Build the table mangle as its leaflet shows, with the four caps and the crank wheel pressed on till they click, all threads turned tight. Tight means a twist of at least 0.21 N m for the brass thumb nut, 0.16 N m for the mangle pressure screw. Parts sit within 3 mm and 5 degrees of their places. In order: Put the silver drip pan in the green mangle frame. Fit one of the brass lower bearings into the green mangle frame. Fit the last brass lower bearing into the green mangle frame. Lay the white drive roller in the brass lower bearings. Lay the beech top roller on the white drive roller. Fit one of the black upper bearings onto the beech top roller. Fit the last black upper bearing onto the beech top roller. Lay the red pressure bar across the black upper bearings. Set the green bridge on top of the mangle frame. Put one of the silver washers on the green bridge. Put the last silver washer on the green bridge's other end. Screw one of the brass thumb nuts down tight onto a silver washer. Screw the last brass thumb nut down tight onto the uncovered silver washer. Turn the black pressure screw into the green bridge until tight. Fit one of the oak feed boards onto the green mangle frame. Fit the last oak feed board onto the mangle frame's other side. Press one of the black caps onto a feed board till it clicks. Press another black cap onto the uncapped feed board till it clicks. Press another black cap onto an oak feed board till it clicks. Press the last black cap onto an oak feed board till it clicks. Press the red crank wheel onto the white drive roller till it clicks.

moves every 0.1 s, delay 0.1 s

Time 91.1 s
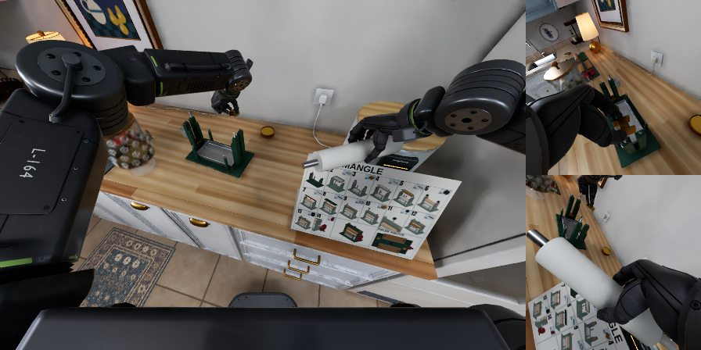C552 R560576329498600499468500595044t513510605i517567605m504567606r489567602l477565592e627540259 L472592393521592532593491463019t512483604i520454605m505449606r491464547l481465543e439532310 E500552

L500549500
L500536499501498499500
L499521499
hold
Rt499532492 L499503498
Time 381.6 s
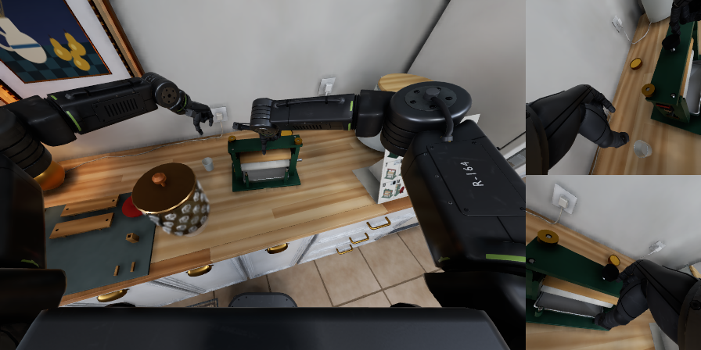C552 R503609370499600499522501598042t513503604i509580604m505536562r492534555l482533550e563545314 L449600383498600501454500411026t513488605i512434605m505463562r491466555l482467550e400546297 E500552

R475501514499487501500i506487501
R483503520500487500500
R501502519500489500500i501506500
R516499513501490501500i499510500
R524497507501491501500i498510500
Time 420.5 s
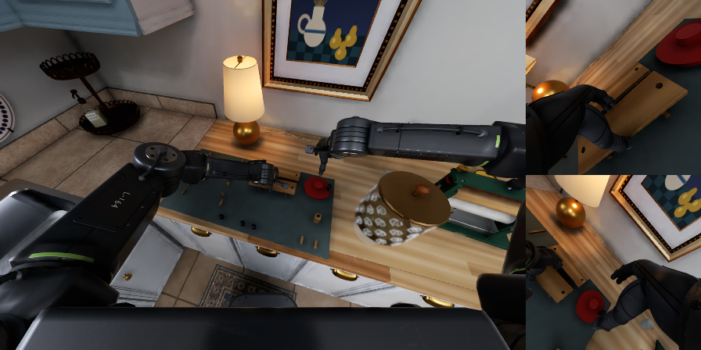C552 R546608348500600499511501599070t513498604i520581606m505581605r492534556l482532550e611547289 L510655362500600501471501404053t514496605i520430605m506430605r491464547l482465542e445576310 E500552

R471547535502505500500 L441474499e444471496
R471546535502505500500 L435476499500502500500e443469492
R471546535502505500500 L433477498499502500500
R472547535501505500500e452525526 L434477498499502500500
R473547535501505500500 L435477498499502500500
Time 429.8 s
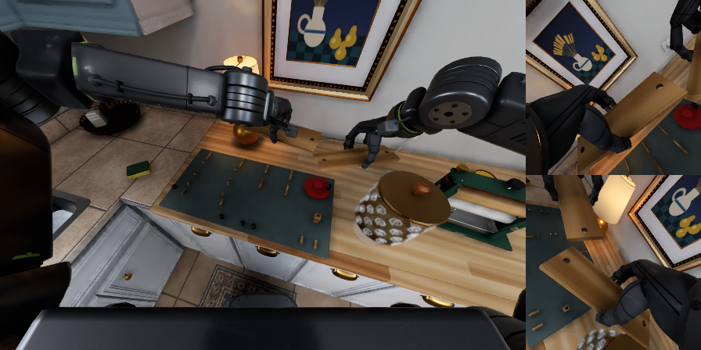C552 R559579328498599486478513597053t513506605i520572605m506572605r491535547l482535543e625542266 L512573345511596524458527413053t513496604i519430605m505430605r491464547l481465542e423524303 E500552

hold
Rt500517498m499491499r500501500
hold
R498500498 L497500498
hold
hold
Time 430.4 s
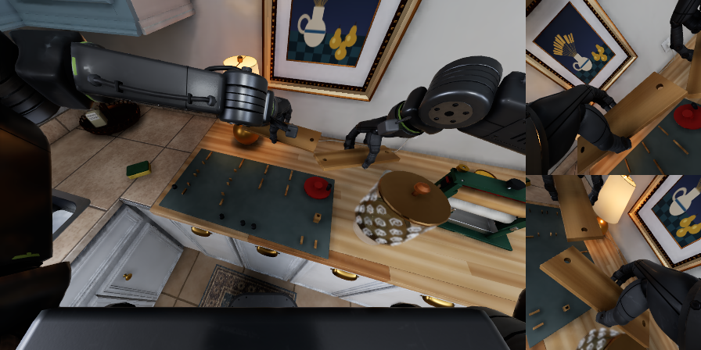C552 R559579328499599486479513597053t512506604i520572605m505572605r492536547l482535543e625542266 L512573345511596524458527413053t513496604i519430605m505430605r491464547l481465542e422524303 E500552

hold
hold
hold
B499497500
B498492500
B497486500
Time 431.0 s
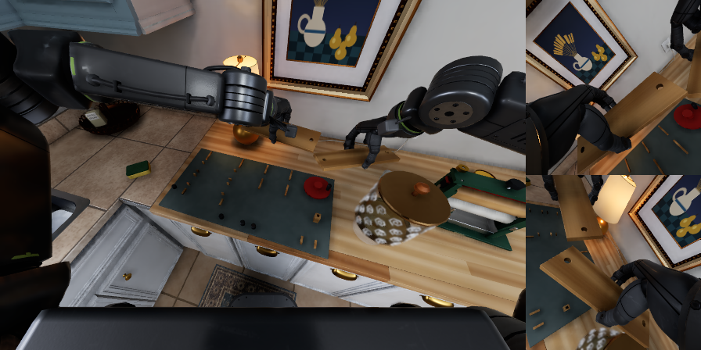C552 R559579328499599486478513597053t512506604i520572605m505572605r492536547l482535543e625542266 L512573345511596524458527413053t513496604i519430605m505430605r491464547l481465542e423524302 E500552

B495480499
B493474499
B492469500
B491464500
B490459499
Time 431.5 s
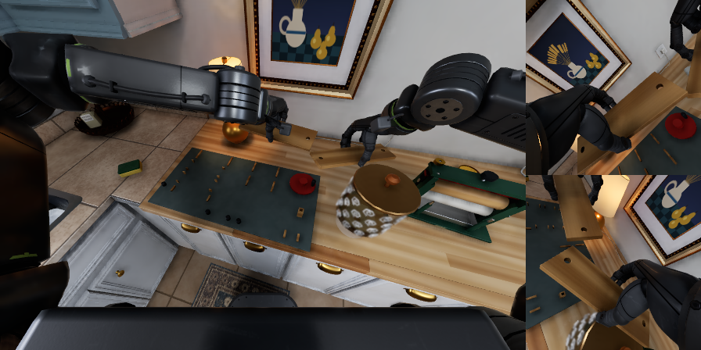C552 R556579330498599487478513597053t512506604i520572605m505572605r492536547l482535543e617541274 L509572347511596525458527414053t512496604i519430605m505430605r491464547l481465542e414525307 E500552

B489455499
B488451499
B487447499
B486444499
B485443499
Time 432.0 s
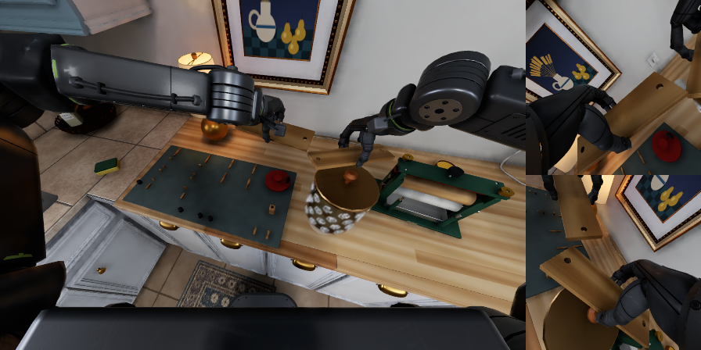C552 R553579327498599486479514597053t512506604i520572605m505572605r492536547l482535543e611539268 L506573344511597524458526413053t512496604i519430605m505430605r491464547l481465542e406524300 E500552

B484441498
B484439498
B485437499
R503502502 B485437499
B484437498
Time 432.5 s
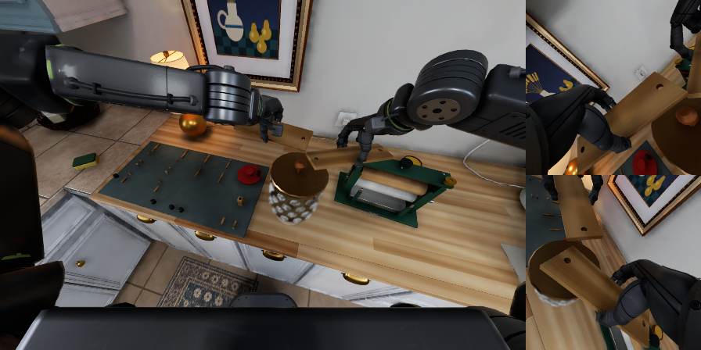C552 R553578328499599486478513597053t512506604i520572605m505572605r492536547l482535543e614539273 L506572345511596525458527414053t512496604i519430605m505430605r491464547l481465542e408524302 E500552

Lt502482499m500508498 B484438499
B485439499
B486442499
B487444499
B487446499
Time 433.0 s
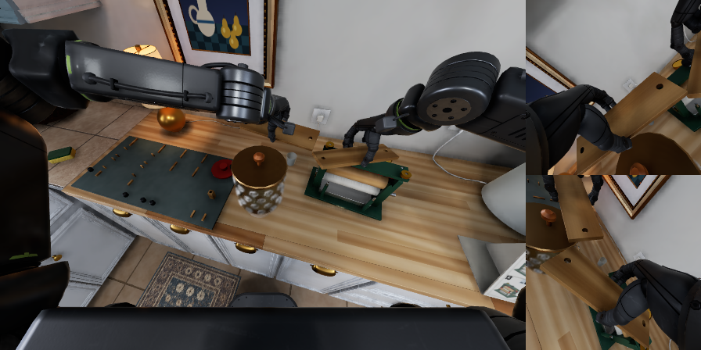C553 R559578327499599485479514597053t512506604i520572605m505572605r492536547l482535543e622540266 L512573345512596524458526413053t513496604i519430605m505430605r491464547l481465542e419523301 E500552

B487449498
B487454498
B489458499
L494501504 B491463500
B492468500
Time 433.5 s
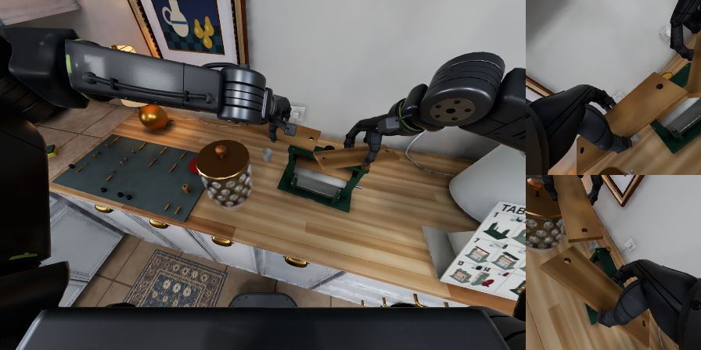C552 R558578328498599486479513597053t512506604i520572605m505572605r492536547l482535543e622541268 L511572345511596525458527414053t514496604i519430605m505430605r491464547l481465542e419523304 E500552

Lt500482499 B493472499
B495477499
B496484500
B497490500
B499495500
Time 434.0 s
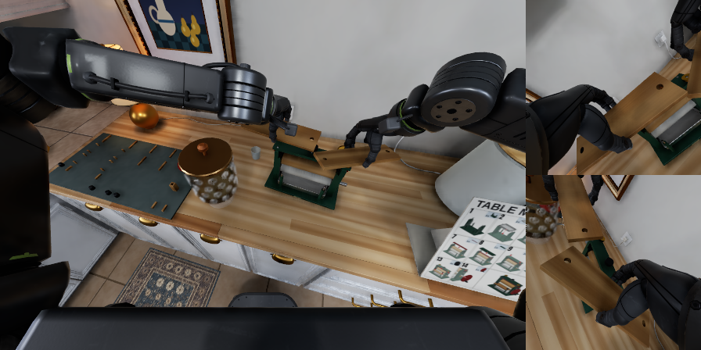C552 R558578328498599486478513597053t512506604i520572605m505572605r492536547l482535543e623541267 L511572345511596525458527413053t513496604i519430605m505430605r491464547l481465542e420523303 E500552

hold
hold
hold
hold
R512499497501497500500 L507510497501499500500
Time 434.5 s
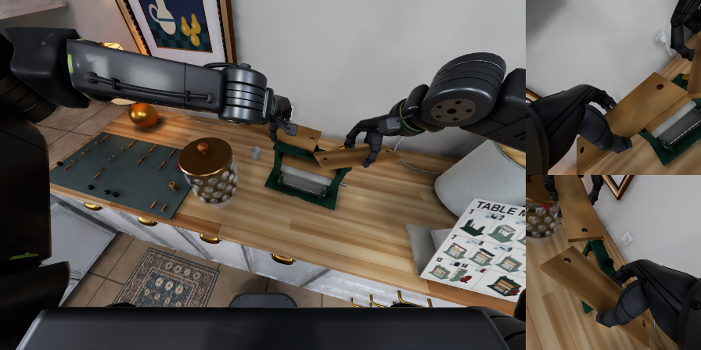C552 R559578327499599486478514597053t512506604i520572605m505572605r492536547l482535543e626541265 L512572344511596524458527413053t513496604i519430605m505430605r491464547l481465542e423523302 E500552

R521499498502495500500 L511524497502499499500
R525499499502494500500 L517540498503498498500
R524499499502494500500 L522550498503498498500e527531519
R516499499 L525555498504497497500e532535519
L526557497504497497500
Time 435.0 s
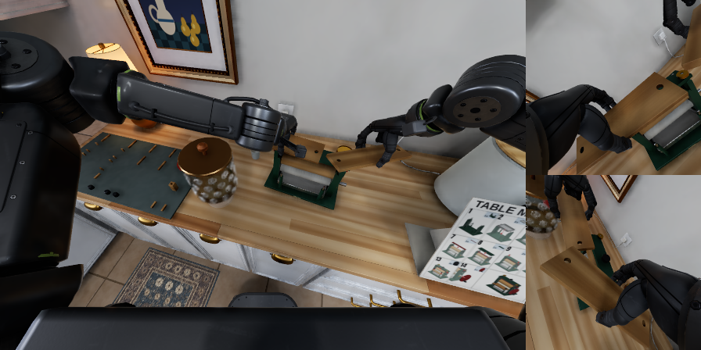C552 R567578328499599488472511595053t512506604i520572605m505572605r492536547l482535543e628544260 L518585345512595527460530413053t513496604i519430605m505430605r491464547l481465542e428529307 E500552

L526558496504497497500
L526558496504498497500e536546512
L525556499504498498500e536544508
Re500502502 L524553502503498498500e533543504
L521549506e528541501
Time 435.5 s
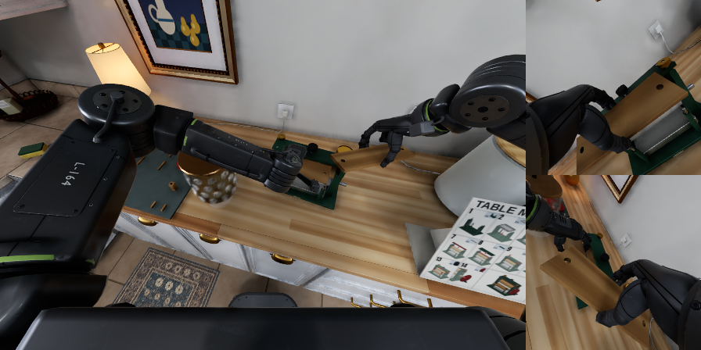C552 R568577328500599489471511595053t512506604i520572605m505572605r492536547l482535543e628544258 L530609345514593533464536414053t513496604i519430605m505430605r491464547l481465542e443546313 E500552

L518544510502499499500e525535499
L515541512e523532497
L514538514e520533496
Re500498499 L512532513e513535494
L509526511
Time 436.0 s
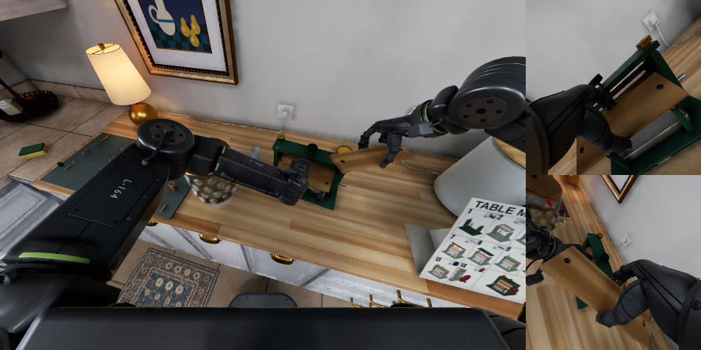C552 R568578328500599488471511595053t512506604i520572605m505572605r492536547l482535543e628545258 L538628350514593534465537414053t513496604i519430605m505430605r491464547l481465542e453562313 E500552

L505515507
L501507503
hold
hold
hold
Lt499482499
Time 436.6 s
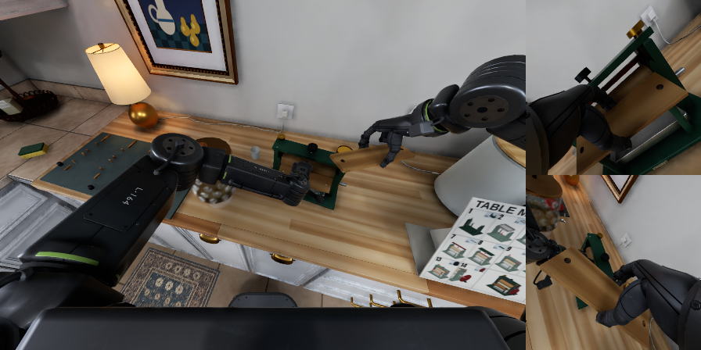C552 R568578328500599488471511595053t512506604i520572605m505572605r492536547l482535543e628545258 L540634352514593535466538414053t513496604i519430605m505430605r491464547l481465542e456569312 E500552

hold
R499498499 L499498500
hold
R498498499
Lt502482499
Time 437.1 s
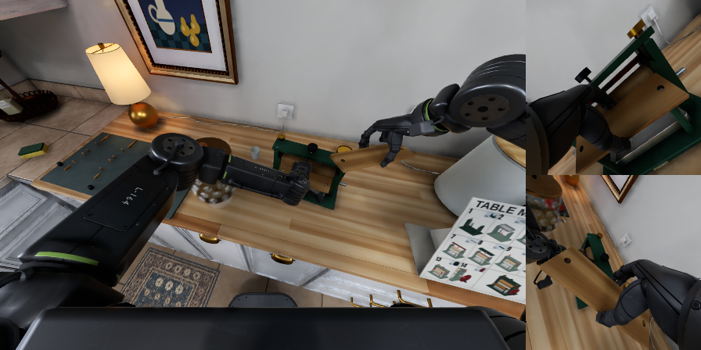C552 R568578328500599488471511595053t512506604i520572605m505572605r492536547l482535543e628544258 L540633353514593535466537414053t511496604i519430605m505430605r491464547l481465542e456569312 E500552

hold
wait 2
L498501499500500499500
L498503500499500499500
L498505501
L498506501499499499500
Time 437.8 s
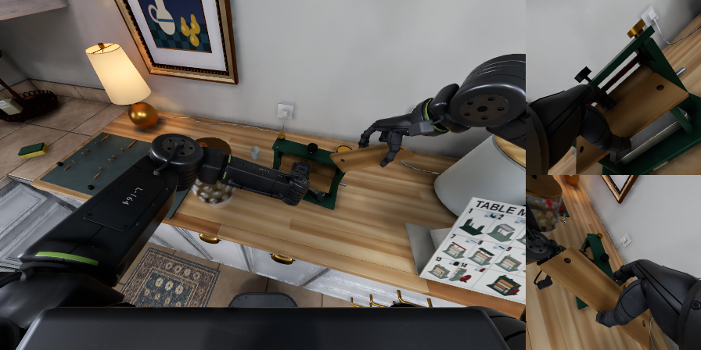C552 R568578328500599488471511595053t512506604i520572605m505572605r492536547l482535543e628544258 L540634353515593534466537414053t512496604i519430605m505430605r491464547l481465542e456570311 E500552

Rt499517499m500491499 L498506500499499499500
L498506500
L498505500
L498505500
L498506499
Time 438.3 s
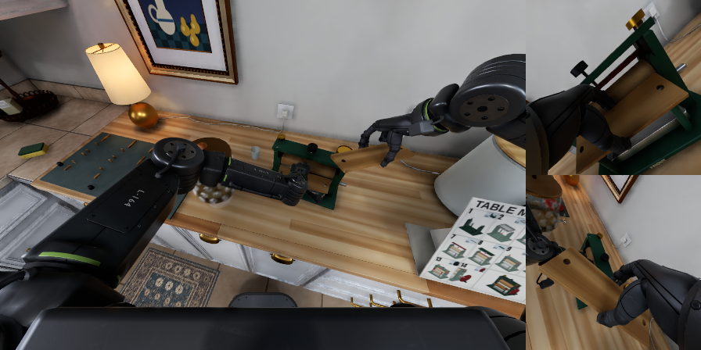C552 R568578328500599488471511595053t511506604i520572606m505572605r492536547l482535543e628544258 L539637353516593533467536413053t512496604i519430605m505430605r491464547l481465542e456572311 E500552

Rt502517499 L498506499
hold
L499502500t502481499
L499499500
hold
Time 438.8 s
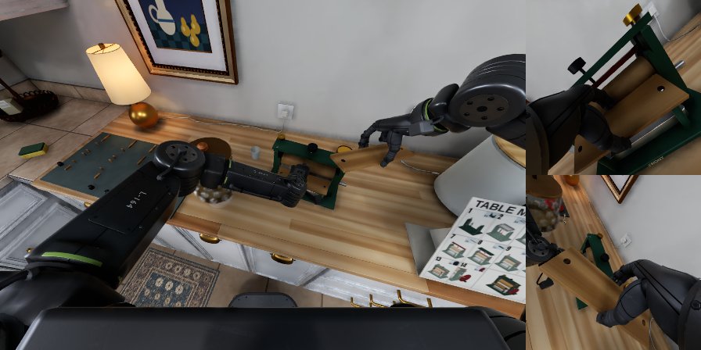C552 R568578328500599488471511595053t511506604i520572606m505572605r492536547l482535543e628544259 L539639354516593533467537413053t512496604i520430605m505430605r491464547l481465542e456573311 E500552

hold
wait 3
Rt502518499 L499497500499500499500
L499494500498501498500
L499492500497501498500t503481500
L499491500498502498500
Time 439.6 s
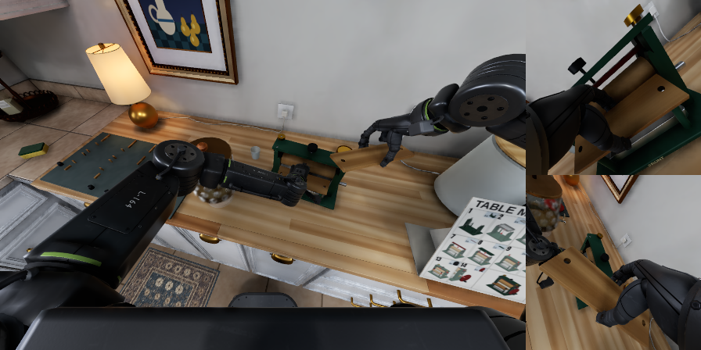C552 R568578328500599488471511595053t512506605i520572606m505572605r492536547l482535543e628544258 L539638354516593532467536413053t512496604i520431605m505430605r491464547l481465542e456573311 E500552

hold
L499496499
L499498499499500500500
Lt500481499
hold
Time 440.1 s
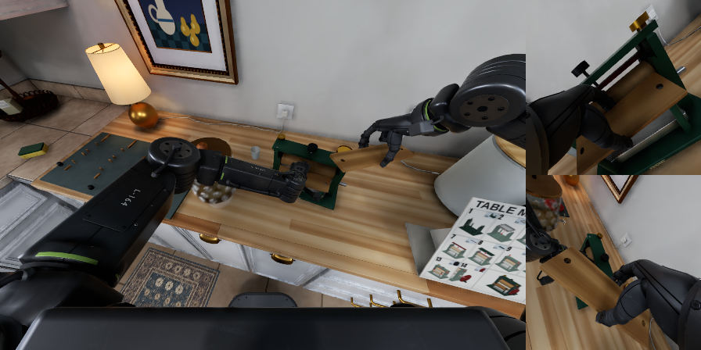C552 R568578328500599488471511595053t512506605i520572606m505572605r492536547l482535543e628544258 L539636354518594530466535413053t514496605i520430605m505430605r491464547l481465542e454572311 E500552

hold
hold
L499500498501501501500
hold
L498500498501501501500t499482499
L498500499500501501500
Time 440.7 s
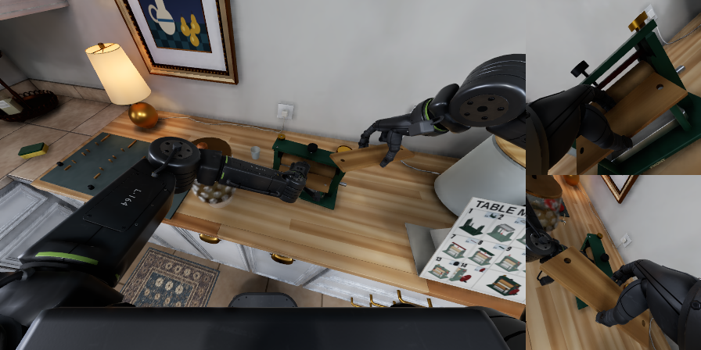C552 R568578328500599488471511595053t512506605i520572606m505572605r492536547l482535543e628544258 L539636354517594530465535413053t514496605i520430605m505430605r491464547l481465542e454571311 E500552

L498500499500501502500
L499500499501501502500
L499501498501501502500
L499502498
L499504498
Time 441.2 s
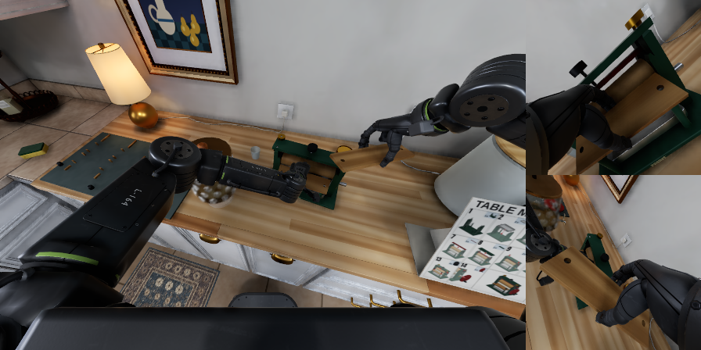C552 R568578328500599488471511595053t512506605i520572606m505572605r492536547l482535543e628544258 L539637353515594531463534414053t513496605i520430605m505430605r491464547l481465542e455571311 E500552

L499505499
L499505499
L499504499
L499503500
L499499499
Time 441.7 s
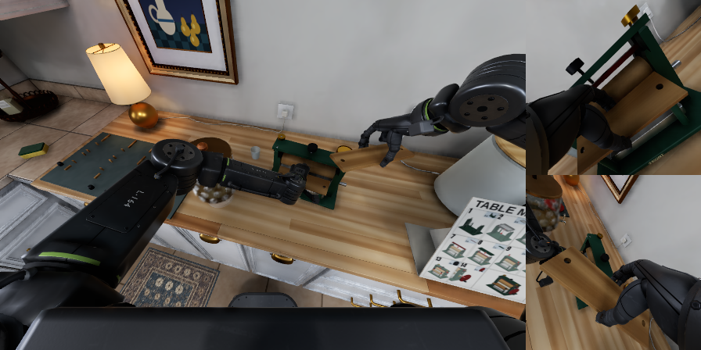C552 R568578328500599489471511595053t512506605i520572606m505572605r492536547l482535543e628544258 L539638354515594531463535414053t513496605i519430605m505430605r491464547l481465542e455573311 E500552

hold
L499499500
hold
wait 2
R498504507499502500500 Lt501483499i500508500m500507499
R497509516498505500500 Lt500493500i500503500m500503500
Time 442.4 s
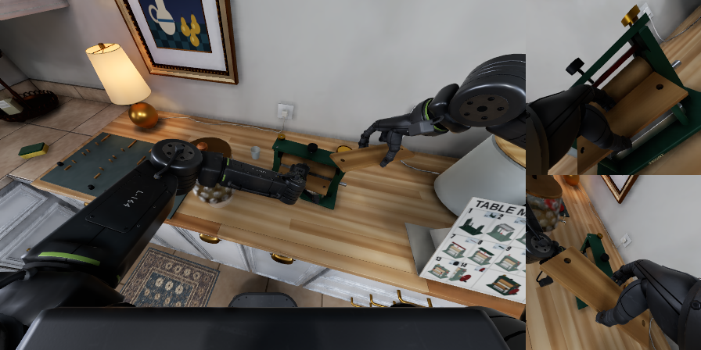C552 R568578328500599488471511595053t512506605i520572606m505572605r492536547l482535543e628544258 L539638353515594531463534414053t513496605i519430605m505430605r491464547l481465542e455573311 E500552

R495515528497508499500 Lt500501500i500499500m500499500
R494520536497511499500
R494523541497512499500 Lt500501500i500498500m500498500
R494524543497513499500 Lt500501500i500497500m500497500
R494525544497513499500 Lt500501500m500496500
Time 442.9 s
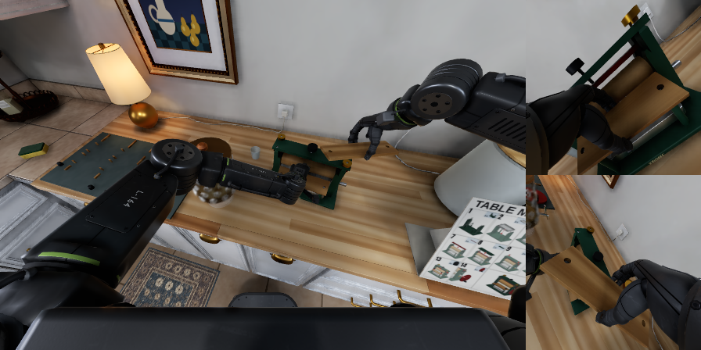C552 R567585341498599483484516597053t512506605i520572606m505572605r492536547l482535543e624542269 L539638353515594531463534414056t513499605i520429605m506430605r491464547l481465542e455573311 E500552

R494525544497513499500e475497541 Lm500495500
R494525544497514499500e473498540
R493524544497514499500e470500540 L499499499m500494500
R494525544497514498500e468504539 L498494498
R494525544497513498500e465508539 L497488496t500499500m500493500
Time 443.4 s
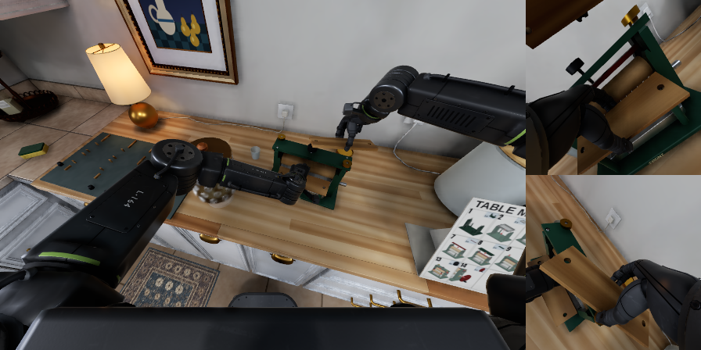C552 R564596360496597478503523597053t512506605i520572606m505572605r492536547l482535543e614542285 L539638353515594531463534414059t513500605i520427605m505429605r491464547l481465542e455573311 E500552

R494525544497513499500e462508538 L496480493t500497500
R493524544497513499500e459511536 L494474489m500498500
R494523544497513499500 L493468486i500496500m500498500r500500501l500500501
R493524543497513498500 L491464484t499500500m500499500r500502505l501502504
R493526541498513498500 L491462483t500501500i500497500r500501504l500501503
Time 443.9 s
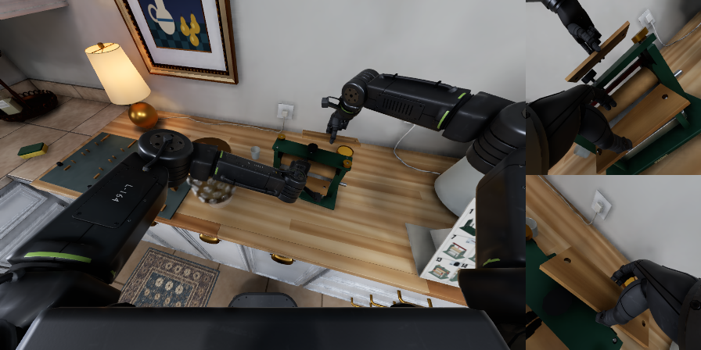C552 R562606379492596472521529593053t512506605i520572606m505572605r492536547l482535543e598545300 L537629349515594531463534414061t513497605i520425605m506423605r491464547l481465543e452567312 E500552

R491528536498512499500 L490460483r500501506l501501505e487475503
R490531525499510499500 L485460483e483473502
R488533512499507499500 L478460484r500501504l501501503e478471501
R487533499500504499500 L464464488499501501500r500500502l500501502e462472499
R486531491e491514502 L451468493l500500501e450473494
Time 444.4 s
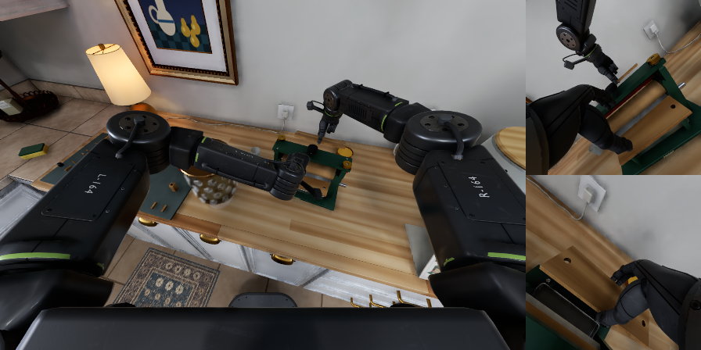C552 R558620390489595469534532588053t512506605i520572606m505572605r492536547l482535543e577555310 L532613343515594531463534414063t513498605i520423605m506422605r491466554l482467549e445558313 E500552

R486529487e499514499 L441471496498501501500r500500501l500500501e441474488
R487527486 L437473498498501501500e436475482
R489524487 L435474499e435477476
R492519489 L435474499498501501500e437478470
R495511492 L435474499e437479464
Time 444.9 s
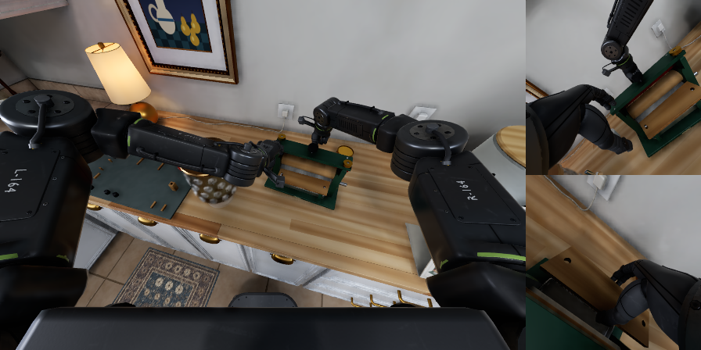C552 R553631386490595470535532588053t512506605i520572606m505572605r492536547l482535543e577560311 L507601342515595529461533414063t513498605i520423605m506422605r491466556l482467550e421546308 E500552

R497505495 L435474498498501502500
L435475498498501502500
L435475499
L437475499498501501500e453490447
L441477499498501501500e461492449
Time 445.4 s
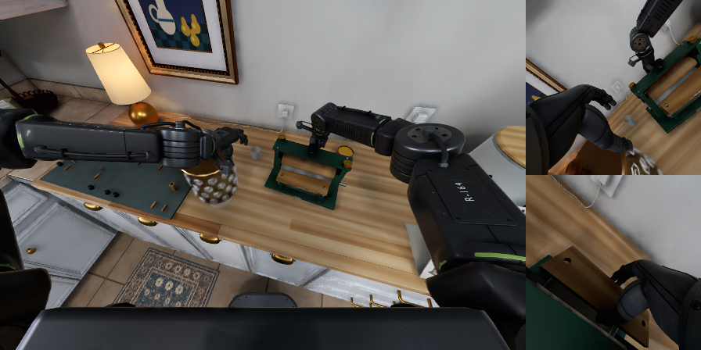C552 R552634385490595470535532588053t512506605i520572606m505572605r492536547l482535543e578562310 L480591342513595527459530414063t513498605i520423605m506422605r491466556l482467550e396539290 E500552

L451480499
L463484499
L478490499
hold
hold
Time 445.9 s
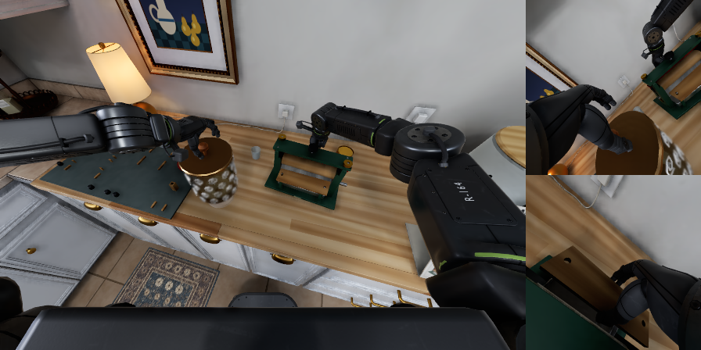C552 R552634386490595470536532588053t512506605i520572606m505572605r492536547l482535543e578562311 L463584342513596525458529414063t513498605i520423605m506422605r491466556l482467550e384538272 E500552

hold
hold
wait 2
R501498498
R502498498 L502500498
hold
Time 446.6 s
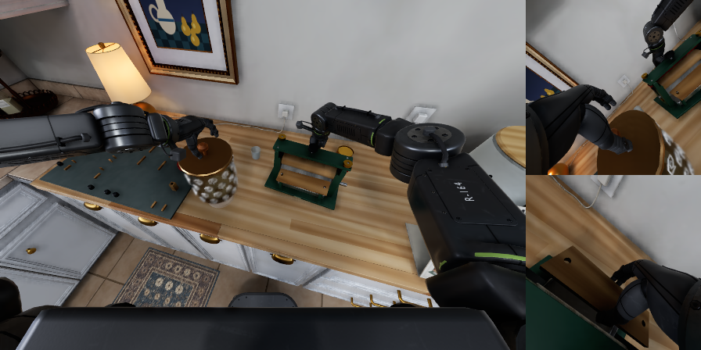C552 R552634385490595470535532588053t512506605i520572606m505572605r492536547l482535543e578561311 L463584342513596525458528414063t513498605i520423605m506422605r491466556l482467550e383538272 E500552

R502499498
hold
hold
hold
L511507497501501500500t500499500i500503500m500503500
L524515496t500496500i500505500m500505500
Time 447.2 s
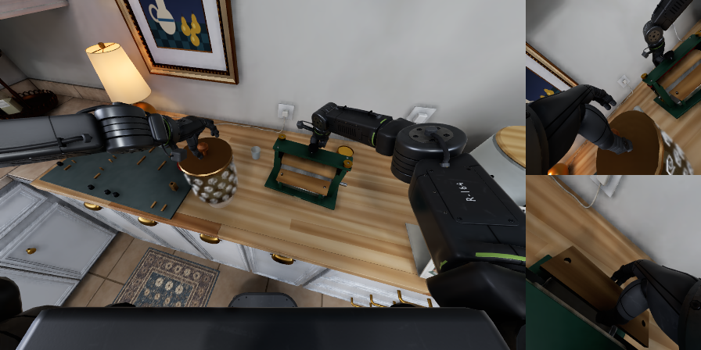C552 R553634385490595470535532588053t512506605i520572606m505572605r492536547l482535543e578561310 L463584342513596525458528414063t513498605i520423605m506422605r491466556l482467550e383538272 E500552

L538525495503502500500i500505500m500505500
L548531495504503500500t500496500i500505500m500505500
L553535494505503500500t500496500i500505500m500505500e534517547
L555536493506504500500i500505500m500505500e541520548
L556536493506504500500t500497500i500505500m500505500
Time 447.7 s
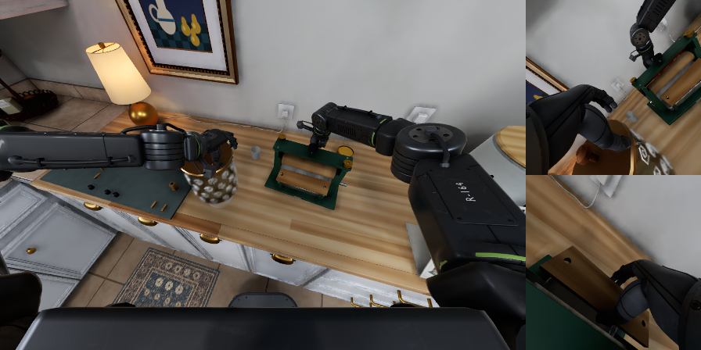C552 R553634385490595470536532588053t512506605i520572606m505572605r492536547l482535543e578561310 L478594341513595528456531416051t513494605i520430605m506429605r491466556l482467550e392541285 E500552

L556536493506504499500t500497500i500505500m500505500
L556537492505503499500t500497500i500505500m500505500
L555537492505503499500t500496500i500505500m500505500e552537532
L555537493505503500500t500496500i500505500m500504500e553536527
L555537493506503500500t500496500i500505500m500504500e555536522
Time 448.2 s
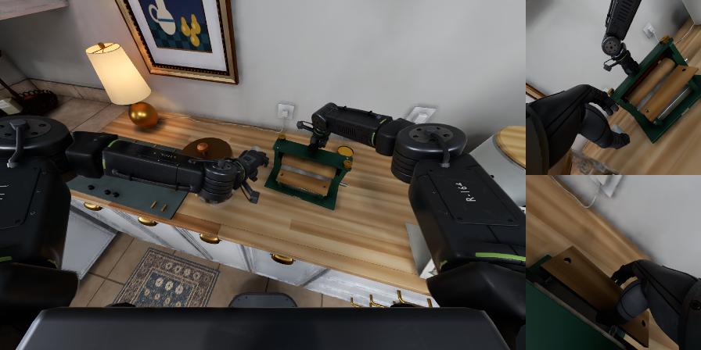C552 R553634385490595470535532588053t512506605i520572606m505572605r492536547l482535543e578561310 L501610339515593534452537421039t513489605i520438605m505437605r491466556l482467550e411554303 E500552

L555536493506503500500t500495500i500505500m500504500e555535517
L554537493506504500500t500495500i500505500m500504500e555536511
L554536493505504500500t500495500i500505500m500504500e555535506
L553537494505504500500t500495500i500505500m500504500e554535501
L551536494505503500500t500494500i500505500m500504500e553533497
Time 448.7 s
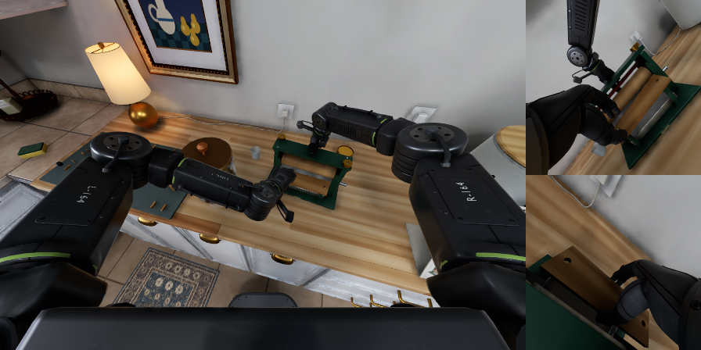C552 R553634385489595470535532588053t512506605i520572606m505572605r492536547l482535543e578561310 L524625337516590540448543426025t513482605i520445605m505443605r491466556l482467550e434569310 E500552

L548533494505503499500t500494500i500505500m500504500e550530493
L540527495505502499500t500494500i500505500m500504500
L530520496504502500500t500494500i500505500m500504500
L517512497t499494500i500505500m500505500
Lt499494500i500506500m500505500
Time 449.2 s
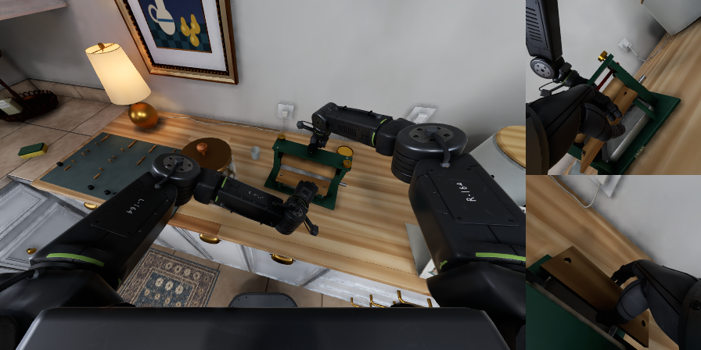C552 R553634385489595470535532588053t512506605i520572606m505572605r492536547l482535543e577561310 L544639335518587545445547431010t513474605i520453606m505449605r491466556l482467550e453581308 E500552

Lt500494499m500505500
Lt500494499m500505500
Lt500494499m500505500
Lt500496499i499503499m500501499r500500499
Lt501491497i499505498m499503498r500500498l500500498
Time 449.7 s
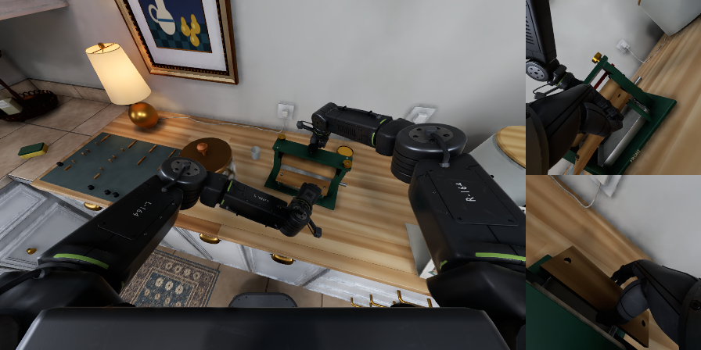C552 R553634385489595470535532588053t512506605i520572606m505572605r492536547l482535543e578561310 L546640335518587546445548432000t512466604i520458606m506457605r491466556l482467550e456582307 E500552

Lt501492497i499504498r500500497l501500498
L498499500t501496499i500502499m500501500
Li499502499r500500498l501500498
Lr500500498
Lr500499498l500499499
Ll500499499
hold
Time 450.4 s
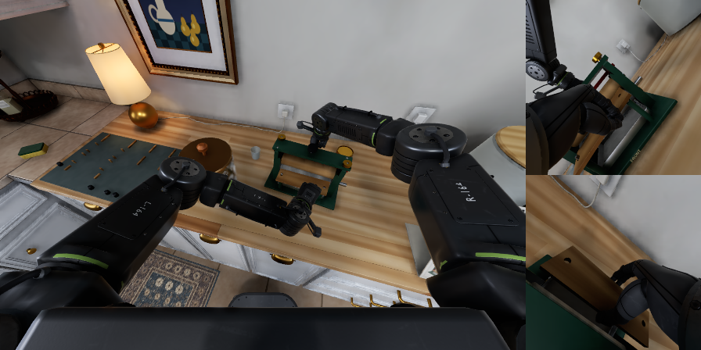C552 R553634385489595470535532588053t512506605i520572606m505572605r492536547l482535543e578561310 L545640336518587546445548432000t512464604i520458605m505456605r492465551l482466546e455582307 E500552

hold
L499500500
L499500501
L500499503
L501499504
L501499504
L501499504
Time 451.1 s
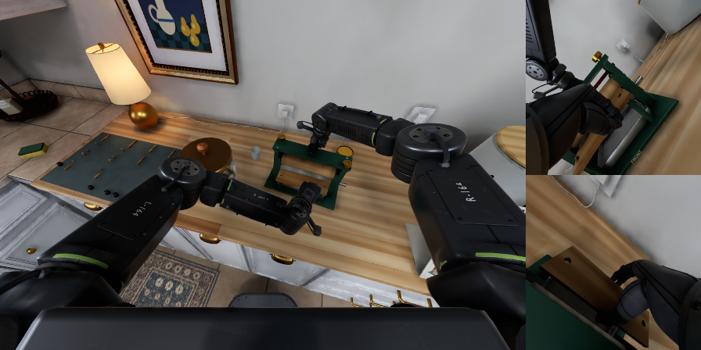C552 R553634385489595470535532588053t512506605i520572606m505572605r492536547l482535543e578561310 L546640337518587546445548432000t512464604i520458605m505456605r492465551l482466546e455582307 E500552

L501499504
L501499504
L501499503
hold
hold
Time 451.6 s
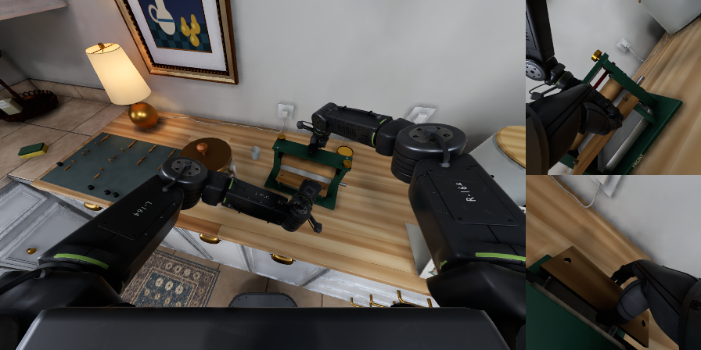C552 R553634385489595470535532588053t512506605i520572606m505572605r492536547l482535543e578561310 L547640339518587546445548432000t512464604i520458605m505456605r492465551l482466546e456582307 E500552

hold
L495496491
R498498498500501499500 L492491484e494495503
L491481480e491489505
L491472479e491484507
